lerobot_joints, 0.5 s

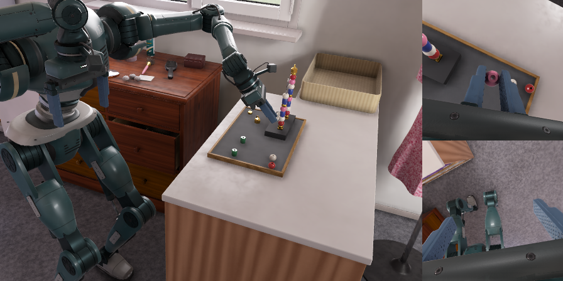R joints 130 52 -102 115 -59 98 -117, 362 -205 301, 0 0 -100, 0 -100 0, 110. L joints 101 57 -111 104 -128 68 -96, 572 343 134, 58 28 -76, 44 -90 1, 20. Torso joints 353. Base. Camera 991 -664 685, -46 72 -52, 82 56 5
{"right_j1.pos": 130.1, "right_j2.pos": 51.6, "right_j3.pos": -102.1, "right_j4.pos": 114.9, "right_j5.pos": -59.5, "right_j6.pos": 97.8, "right_j7.pos": -117.3, "right_grip.pos": 100, "left_j1.pos": 101.0, "left_j2.pos": 57.5, "left_j3.pos": -110.6, "left_j4.pos": 104.5, "left_j5.pos": -128.3, "left_j6.pos": 68.4, "left_j7.pos": -95.7, "left_grip.pos": 18, "t1.pos": 353.3, "forward.pos": 0.0, "left.pos": 0.0, "turn_left.pos": 0.0}

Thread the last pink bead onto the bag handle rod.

{"right_j1.pos": 130.1, "right_j2.pos": 51.6, "right_j3.pos": -102.0, "right_j4.pos": 114.9, "right_j5.pos": -59.5, "right_j6.pos": 97.8, "right_j7.pos": -117.3, "right_grip.pos": 100, "left_j1.pos": 110.2, "left_j2.pos": 62.0, "left_j3.pos": -105.5, "left_j4.pos": 99.5, "left_j5.pos": -119.7, "left_j6.pos": 81.5, "left_j7.pos": -100.9, "left_grip.pos": 0, "t1.pos": 353.6, "forward.pos": 0.0, "left.pos": 0.1, "turn_left.pos": 0.0}
